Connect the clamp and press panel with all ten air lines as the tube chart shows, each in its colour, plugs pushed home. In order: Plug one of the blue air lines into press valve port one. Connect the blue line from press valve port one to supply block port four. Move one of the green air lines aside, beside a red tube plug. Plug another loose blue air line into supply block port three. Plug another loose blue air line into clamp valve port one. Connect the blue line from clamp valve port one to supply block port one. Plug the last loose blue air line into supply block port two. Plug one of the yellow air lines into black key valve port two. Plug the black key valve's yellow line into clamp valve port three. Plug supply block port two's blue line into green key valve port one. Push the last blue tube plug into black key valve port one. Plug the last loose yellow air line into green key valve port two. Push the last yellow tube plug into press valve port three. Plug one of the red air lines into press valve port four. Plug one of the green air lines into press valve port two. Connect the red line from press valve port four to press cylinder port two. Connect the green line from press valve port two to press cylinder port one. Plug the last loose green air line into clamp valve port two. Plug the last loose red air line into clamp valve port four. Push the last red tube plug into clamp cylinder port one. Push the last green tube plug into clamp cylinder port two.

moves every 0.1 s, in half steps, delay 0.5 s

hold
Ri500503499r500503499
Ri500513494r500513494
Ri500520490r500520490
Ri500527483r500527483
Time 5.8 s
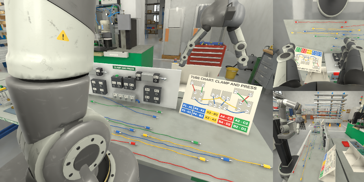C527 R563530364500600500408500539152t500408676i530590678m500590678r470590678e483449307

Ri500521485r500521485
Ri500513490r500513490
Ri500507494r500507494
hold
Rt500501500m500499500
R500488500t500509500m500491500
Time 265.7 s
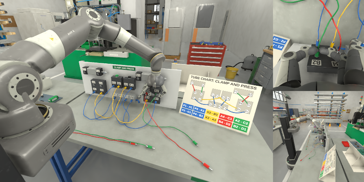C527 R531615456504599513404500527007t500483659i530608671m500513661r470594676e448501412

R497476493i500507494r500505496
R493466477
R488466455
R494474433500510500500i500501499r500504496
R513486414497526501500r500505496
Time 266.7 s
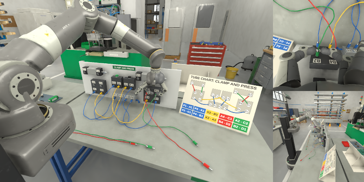C527 R529609449504599514404500528013t500481658i530624657m500517660r470621661e445492409

R538518430498564503500
R537518436498564503500
R537518436498564503500
R537518436500564504500
R537518436501564503500
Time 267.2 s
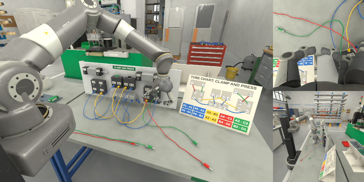C527 R539611423507599508432499573013t500481658i530624657m500517660r470625657e450491408

R540518435501564503500
R538520434501564503500
R540522431502564504500
R541522429502564504500
R545524422503564502500
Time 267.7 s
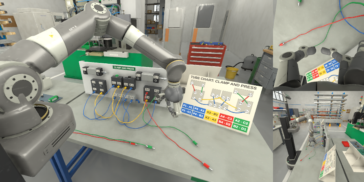C527 R549616404506600503487498599013t500481658i530624657m500517660r470625656e460497406

R547524419503562502500
R548526414502552501500
R551528414503538499500
R547528419501522498500
R542528427500510500500
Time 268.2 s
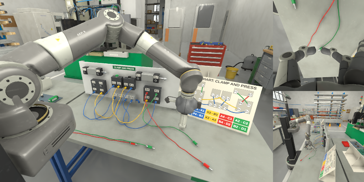C527 R560622385503600501548498588013t500481658i530624657m500517660r470625656e473504400

R531528446
R519532465
R510526483
R504514493
R501502498
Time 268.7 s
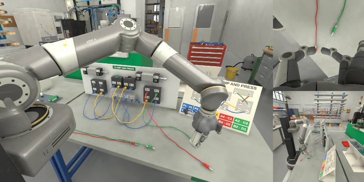C527 R573629362502600502580497560013t500481658i530624657m500517660r470625656e490512388

hold
hold
hold
hold
hold
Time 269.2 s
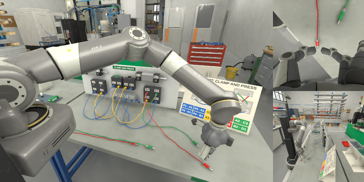C527 R579636353502600502581497559013t500480658i530624657m500517660r470625656e496518381

R492522505501496498500
R487546511501494498500
R489558510500494500500
R496556507500496500500
R497546501
R498530499
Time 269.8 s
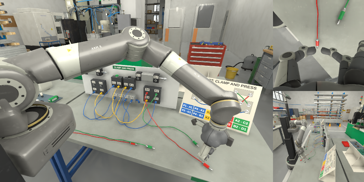C527 R579636353503600502581497559013t500481658i530624657m500517660r470625656e496518382

R500516500
hold
hold
hold
hold
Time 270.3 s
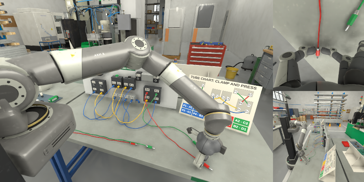C527 R577650355503600502578497562013t500481658i530624657m500517660r470625656e497526382

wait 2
Rt500505500m500495500
hold
Rt500505500m500495500
Rt500504500m500495500
Rt500499500m500498500
Rt500503497i500497502m500492495r500497503
R500502500t500509493i500493506m500485490r500493506
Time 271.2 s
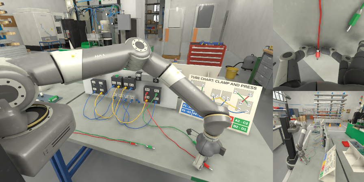C527 R577652355503600502578496562012t500481658i530624657m500516660r470625656e497528382

Rt500513491i500492506m500480486r500493506
R498496499i500492506r500492506
R498486499t500514492i500492506m500479487r500492506
R500472500i500492505r500492506
R499460502t500514491i500492505r500492505
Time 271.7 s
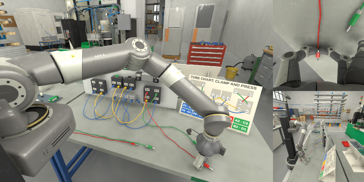C527 R577652355503600502578496562003t500485658i530622659m500511660r470624658e497528382

R494446510500496500500i500492505m500479486r500492505
R484432526500490500500i500492505r500492505
R471428543500478500500i500492504r500492505
R459434559499462502500i500492504r500493504
R454440571497450501500i500493503
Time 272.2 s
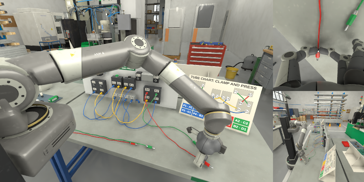C527 R576649355503600502578496562002t500486658i530611667m500511660r470613667e497526382

R452444574497442501500e441458543
R452448574498438503500
R453454572498436503500
R455456569499436502500
R456458567499436502500
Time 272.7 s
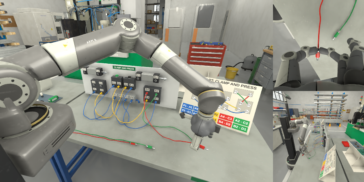C527 R570632364503600503566496575002t500486658i530599674m500511660r470601674e488511389

R458458565497436501500
R458460565497436501500
R456462567500436500500
R456462567500436500500
R455460569499436502500
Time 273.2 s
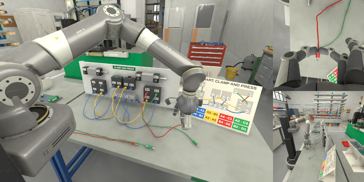C527 R558618384501600502513498599002t500486658i530595676m500511660r470599675e472500399

R455458573497436501500
R453458577498438499500
R451456580500442500500
R452456583500446500500
R453458584500454500500
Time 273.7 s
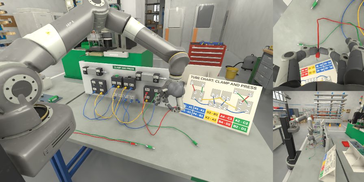C527 R546606402500600501452499588002t500486658i530595676m500511660r470599675e458491403

R456462583500468500500
R461470579500486500500
R474484573
R489498564
R502510550
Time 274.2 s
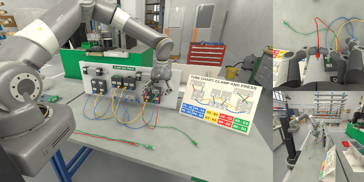C527 R531593426501600500410500543002t500486658i530595676m500511660r470599675e445484405

R506512536
R506510520
R504504509
R502502501
hold
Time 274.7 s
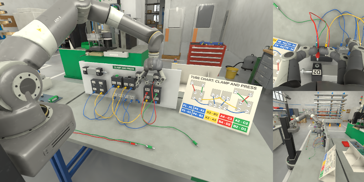C527 R524588446501600500406501534002t500486658i530595676m500511660r470599675e439485407

R500500500
hold
hold
hold
R506498509
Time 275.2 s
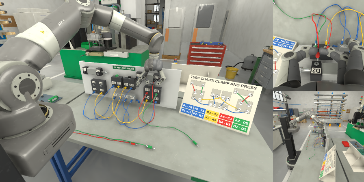C527 R525590450501600500406501534002t500486658i530595676m500511660r470599675e442488408

R512498519502498501500
R510500518
R505502510
R501502506
R501502506
R503502507
R503498507
